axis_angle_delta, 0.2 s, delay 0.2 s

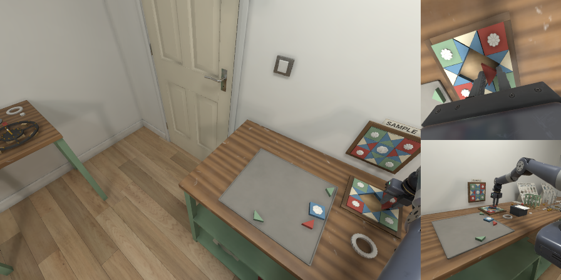R 750 -111 59, 10 1 -100, 5 -100 0, 27. Base. Camera 5 206 771, 55 46 -70, 65 -76 0

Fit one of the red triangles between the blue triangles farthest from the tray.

position: 0.8 -0.6 -0.4; rotation: -0.06 -0.61 -0.79 1.0; gripper: 2.2
base: 0.0 0.0 0.0
